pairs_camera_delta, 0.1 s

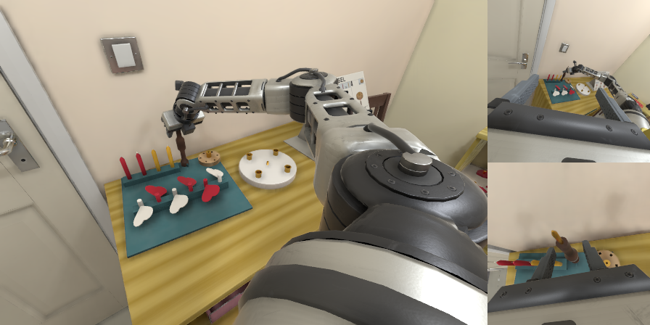R -216 -104 709, -41 26 87, 80 -36 49, 52. L -346 28 -59, 9 -45 89, 98 -13 -16, 110. Base. Head -58 37. Camera 487, 0 -80 -60

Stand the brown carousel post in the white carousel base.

R: grip=-40 | L: position x=+0 y=+0 z=+0 | base forward=+0 left=+0 turn_left=+0.0
